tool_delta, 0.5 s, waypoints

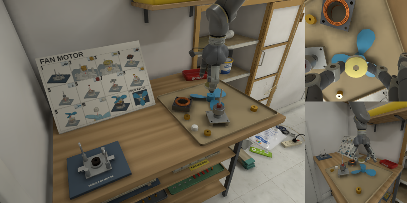R 233 390 718, 0 100 1, 13 -1 99, 45, tips 0 -35 175, 30 103 174, 0 33 178, -30 95 177. Base. Camera 488, -3 55 84, 100 5 0

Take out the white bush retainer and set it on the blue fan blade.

R489511510499500500485t500533488i500505497m500449475r500500500 B500500500
